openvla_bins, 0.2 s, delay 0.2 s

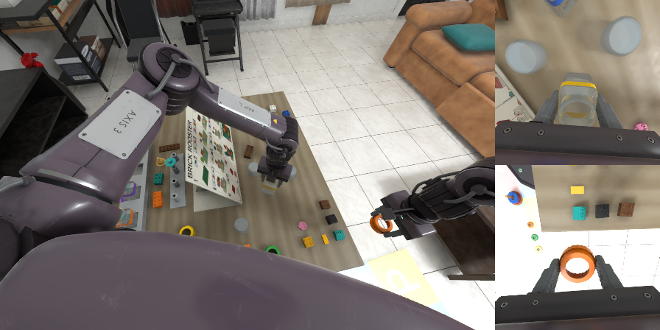R 405 176 555, -1 51 86, -25 -83 50, 54. L 93 63 718, -1 52 86, 93 32 -19, 53. Base. Head 14 57. Camera 716, 0 -52 -85

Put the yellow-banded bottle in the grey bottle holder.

128 128 128 128 128 128 112 125 106 93 129 124 122 112 128 128 128 128 128
